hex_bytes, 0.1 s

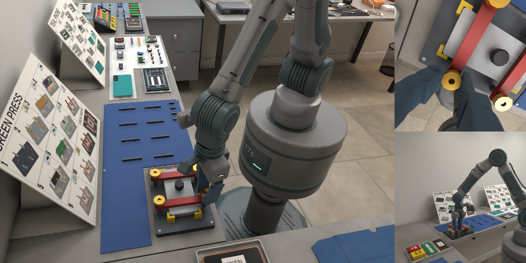R 55 596 486, -1 100 5, -41 -5 91, 25. Base. Camera 657, 4 64 77, 100 -6 0

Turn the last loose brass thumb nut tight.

7E17F78007FF7E8A85CFF800800800
